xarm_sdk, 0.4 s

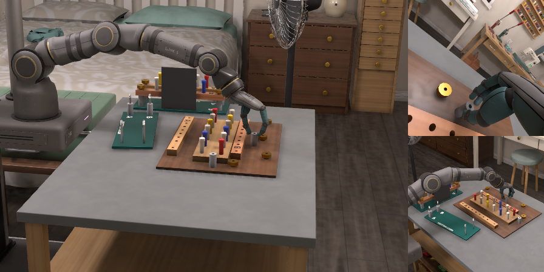R 727 -124 50, 9 -3 -100, 95 -30 9, 20, tips 13 23 105, 18 56 105, 4 55 106. Base. Camera 834 -1861 662, -13 93 -34, 99 15 2
arm.set_servo_cartesian([727.4, -124.4, 50.0, 174.7, -0.1, 72.6])
arm.set_gripper_position(208)
arm.move_thumb(12.9, 23.1, 104.5)
arm.move_index(17.9, 56.0, 105.3)
arm.move_middle(3.7, 54.9, 105.7)
base.move(0.0, 0.0, 0.0)

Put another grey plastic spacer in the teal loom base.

arm.set_servo_cartesian([726.8, -124.6, 38.5, 174.7, -0.1, 72.6])
arm.set_gripper_position(66)
arm.move_thumb(13.0, 29.3, 104.6)
arm.move_index(17.9, 48.3, 105.4)
arm.move_middle(3.5, 45.4, 104.9)
base.move(0.0, -0.1, 0.0)
